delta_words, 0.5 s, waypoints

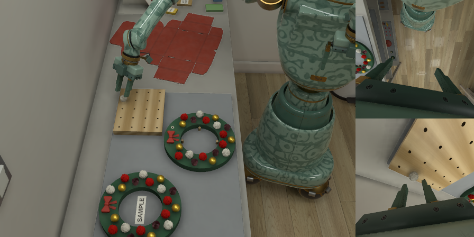R -210 1023 1076, -28 90 -33, 76 0 -65, 37. L 521 793 936, 0 100 0, 96 0 -28, 110. Base. Camera 1105, 0 74 67, 100 0 0

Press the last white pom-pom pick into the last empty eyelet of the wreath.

R right 1 down 19 tipaway 0 L right 0 B500500500
